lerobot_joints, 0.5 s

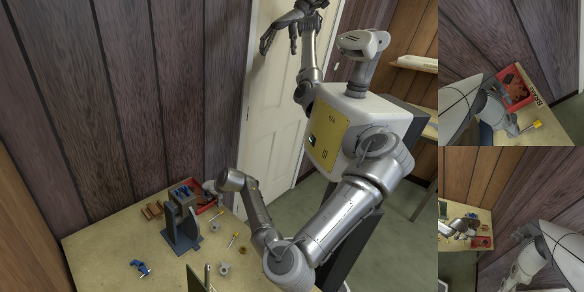R joints 28 131 36 117 -47 91 -129, 257 -221 653, 0 0 -100, 100 0 0, 104, tips 9 -10 133, 25 112 135, 7 113 135, -11 113 131. L joints 48 36 -75 118 30 -61 44, 516 -27 72, -2 0 -100, -63 77 1, 11, tips 17 -32 122, 18 -70 124, 7 -47 81, -11 -44 72. Torso joints 781. Base. Camera 589 696 817, -10 -84 -53, -99 10 3
{"right_j1.pos": 28.4, "right_j2.pos": 131.0, "right_j3.pos": 36.0, "right_j4.pos": 116.5, "right_j5.pos": -46.8, "right_j6.pos": 91.2, "right_j7.pos": -129.3, "right_grip.pos": 100, "right_thumb_x.pos": 8.8, "right_thumb_y.pos": -10.0, "right_thumb_z.pos": 133.1, "right_index_x.pos": 24.9, "right_index_y.pos": 112.3, "right_index_z.pos": 134.9, "right_middle_x.pos": 6.5, "right_middle_y.pos": 112.7, "right_middle_z.pos": 135.3, "right_ring_x.pos": -11.4, "right_ring_y.pos": 113.1, "right_ring_z.pos": 131.3, "left_j1.pos": 47.8, "left_j2.pos": 35.6, "left_j3.pos": -74.6, "left_j4.pos": 118.2, "left_j5.pos": 30.0, "left_j6.pos": -61.3, "left_j7.pos": 44.4, "left_grip.pos": 10, "left_thumb_x.pos": 16.6, "left_thumb_y.pos": -31.5, "left_thumb_z.pos": 122.1, "left_index_x.pos": 18.4, "left_index_y.pos": -70.2, "left_index_z.pos": 123.8, "left_middle_x.pos": 6.9, "left_middle_y.pos": -46.7, "left_middle_z.pos": 80.6, "left_ring_x.pos": -10.9, "left_ring_y.pos": -43.7, "left_ring_z.pos": 71.7, "t1.pos": 781.4, "forward.pos": 0.0, "left.pos": 0.0, "turn_left.pos": 0.0}

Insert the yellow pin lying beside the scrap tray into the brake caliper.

{"right_j1.pos": 28.4, "right_j2.pos": 131.0, "right_j3.pos": 36.0, "right_j4.pos": 116.5, "right_j5.pos": -46.8, "right_j6.pos": 91.2, "right_j7.pos": -129.3, "right_grip.pos": 100, "right_thumb_x.pos": 8.8, "right_thumb_y.pos": -9.9, "right_thumb_z.pos": 133.1, "right_index_x.pos": 24.9, "right_index_y.pos": 112.2, "right_index_z.pos": 134.9, "right_middle_x.pos": 6.5, "right_middle_y.pos": 112.7, "right_middle_z.pos": 135.4, "right_ring_x.pos": -11.4, "right_ring_y.pos": 113.0, "right_ring_z.pos": 131.4, "left_j1.pos": 40.9, "left_j2.pos": 35.7, "left_j3.pos": -77.0, "left_j4.pos": 115.5, "left_j5.pos": 27.2, "left_j6.pos": -53.4, "left_j7.pos": 40.9, "left_grip.pos": 11, "left_thumb_x.pos": 16.3, "left_thumb_y.pos": -31.2, "left_thumb_z.pos": 122.4, "left_index_x.pos": 18.1, "left_index_y.pos": -70.5, "left_index_z.pos": 123.8, "left_middle_x.pos": 6.1, "left_middle_y.pos": -47.3, "left_middle_z.pos": 80.3, "left_ring_x.pos": -10.9, "left_ring_y.pos": -43.2, "left_ring_z.pos": 71.5, "t1.pos": 781.4, "forward.pos": 0.0, "left.pos": 0.0, "turn_left.pos": 0.0}
